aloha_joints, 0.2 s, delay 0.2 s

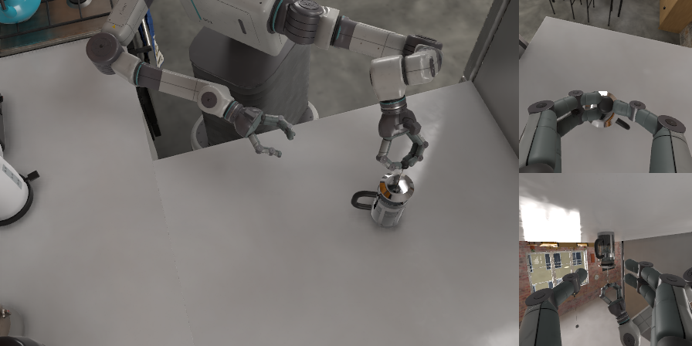R joints 91 2 -96 103 29 -16 -43, 427 374 118, 0 97 -24, -100 0 0, 52, tips 0 -35 146, 12 34 147, -12 35 147. L joints 128 105 -70 101 -116 103 -51, 424 709 268, 37 50 -79, 83 -56 4, 12, tips 0 17 130, 12 -13 131, -12 -12 130. Torso joints 143. Camera 1205 804 1490, -42 -28 -87, -51 86 -3
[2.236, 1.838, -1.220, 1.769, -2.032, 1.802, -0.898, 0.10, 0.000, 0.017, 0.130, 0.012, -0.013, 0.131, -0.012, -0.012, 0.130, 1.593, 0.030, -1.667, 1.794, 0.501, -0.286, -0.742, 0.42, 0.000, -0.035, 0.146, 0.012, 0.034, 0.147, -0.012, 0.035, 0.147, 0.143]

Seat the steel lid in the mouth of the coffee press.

[2.231, 1.843, -1.227, 1.775, -2.022, 1.796, -0.886, 0.00, 0.000, 0.008, 0.125, 0.012, -0.006, 0.126, -0.012, -0.006, 0.127, 1.593, 0.030, -1.668, 1.794, 0.501, -0.287, -0.743, 0.42, 0.000, -0.035, 0.146, 0.012, 0.035, 0.147, -0.012, 0.035, 0.147, 0.143]
